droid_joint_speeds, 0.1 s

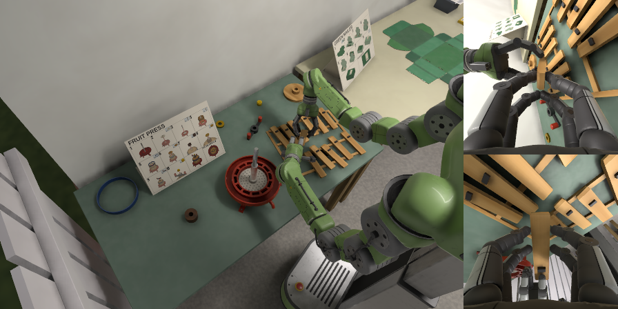R joints 19 24 17 55 130 155 -102, 509 -280 78, -24 35 -91, -92 -37 10, 30, tips 18 -23 147, 18 23 147, -18 23 147, -18 -23 147. L joints -27 -1 15 76 72 -56 -46, 495 -191 107, 31 -86 -40, -24 34 -91, 6, tips 18 11 147, 18 -11 147, -18 -5 145, -18 5 145. Torso joints 782. Base. Camera 201 627 1220, 36 -43 -83, -77 -63 0

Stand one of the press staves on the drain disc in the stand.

[0.04, -0.04, 0.40, -0.34, -0.12, 0.12, -0.04, 0.72, 0.000, 0.000, 0.000, 0.000, 0.000, 0.000, 0.000, 0.000, 0.000, 0.000, -0.016, 0.000, 0.13, -0.04, -0.11, 0.29, -0.20, -0.28, 0.34, 1.00, 0.000, 0.000, 0.000, 0.000, 0.000, 0.000, 0.000, 0.000, 0.000, 0.000, 0.000, 0.000, 0.009, 0.000, 0.000, 0.00]
